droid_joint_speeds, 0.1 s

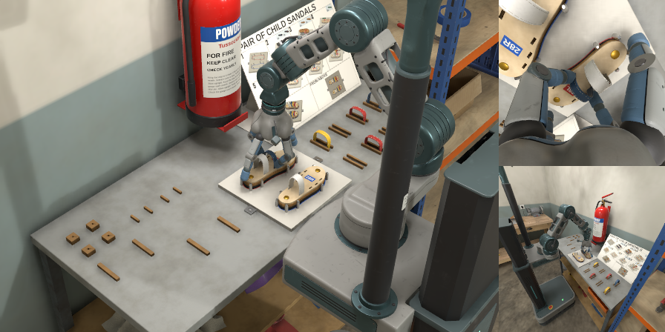R joints 88 -92 34 107 0 36 5, 459 -133 58, 4 1 -100, 100 0 4, 36, tips 0 -27 155, 98 0 156, 0 28 157, -98 0 156. Torso joints 592. Base. Camera -504 1022 1263, 52 -58 -63, -74 -67 0

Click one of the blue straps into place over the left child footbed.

[-0.04, 0.03, 0.11, -0.02, 0.00, -0.09, 0.01, 0.87, 0.000, 0.000, 0.000, 0.000, 0.000, 0.000, 0.000, 0.000, 0.000, 0.000, 0.000, 0.000, -0.001, 0.000, 0.000, 0.00]
